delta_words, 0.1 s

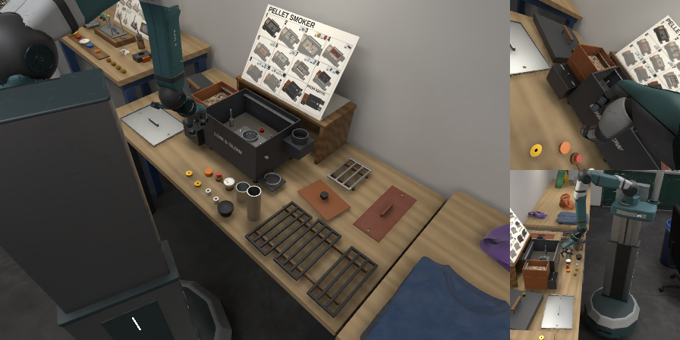R -195 732 937, 0 100 -1, 45 0 89, 21, tips 15 22 124, 16 71 124, 6 44 74. Base. Camera 1658, 1 70 71, 100 -1 0

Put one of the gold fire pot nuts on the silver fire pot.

R left 25 down 44 near 18 ccw 1 open 3t500498500i499503500m500500501 B500500500
